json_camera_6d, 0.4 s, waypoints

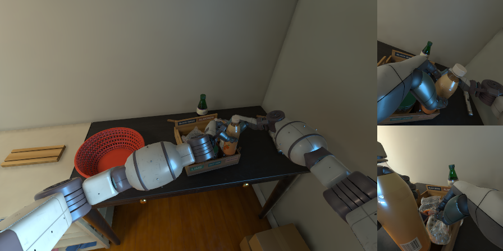R 202 48 926, -67 69 29, -49 -70 52, 0, tips 26 49 153, 30 67 156, 6 64 151. L 192 37 803, 81 20 55, 35 59 -73, 48, tips 19 -18 153, 30 -87 155, 6 -86 154. Base. Head 8 42. Camera 1533, 0 -74 -67
{"right": {"position": [0.202, 0.048, 0.926], "rotation": [-0.559, -0.208, -0.802, -0.492, -0.696, 0.523], "gripper": 0.000, "thumb": [0.026, 0.049, 0.153], "index": [0.030, 0.067, 0.156], "middle": [0.006, 0.064, 0.151]}, "left": {"position": [0.192, 0.037, 0.803], "rotation": [0.468, -0.782, -0.411, 0.348, 0.591, -0.728], "gripper": 0.048, "thumb": [0.019, -0.018, 0.153], "index": [0.030, -0.087, 0.155], "middle": [0.006, -0.086, 0.154]}, "base": [0.000, 0.000, 0.000], "head": [0.140, 0.732]}

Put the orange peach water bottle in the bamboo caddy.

{"right": {"position": [0.202, 0.049, 0.928], "rotation": [-0.557, -0.207, -0.804, -0.493, -0.697, 0.521], "gripper": 0.000, "thumb": [0.025, 0.079, 0.140], "index": [0.028, 0.040, 0.145], "middle": [0.006, 0.062, 0.150]}, "left": {"position": [0.188, 0.030, 0.813], "rotation": [0.468, -0.778, -0.418, 0.348, 0.597, -0.723], "gripper": 0.033, "thumb": [0.023, -0.047, 0.148], "index": [0.030, -0.068, 0.150], "middle": [0.006, -0.078, 0.152]}, "base": [0.000, 0.000, 0.000], "head": [0.140, 0.732]}
